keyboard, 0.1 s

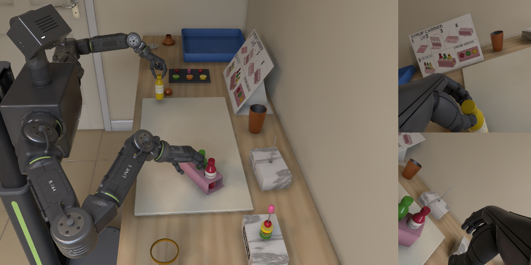R 0 790 833, 35 94 7, 90 -35 26, 47, tips 12 9 105, 17 69 105, 4 69 105, -11 70 102, -23 72 92. L -160 857 1528, 12 93 -36, -95 0 -31, 18, tips 12 -21 105, 20 -52 106, 5 -52 105, -8 -34 51, -17 -33 46. Base. Camera 1009, 2 61 79, 100 -3 0

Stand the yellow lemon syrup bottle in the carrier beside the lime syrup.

R> x1 L> d1 r14 s3 x15 thumb 0 -2 -1 index -1 1 -1 middle 0 1 0 little 0 0 -1
